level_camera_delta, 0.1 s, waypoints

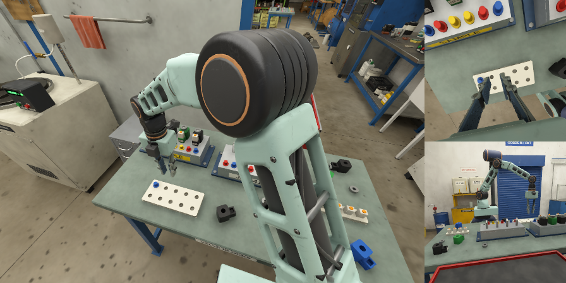R -166 523 391, 1 100 -1, 96 -1 -29, 28. Base. Head 17 44. Camera 640, 0 69 72, 100 0 0

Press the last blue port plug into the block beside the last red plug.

R444517499501500501500 B500500500 E502499
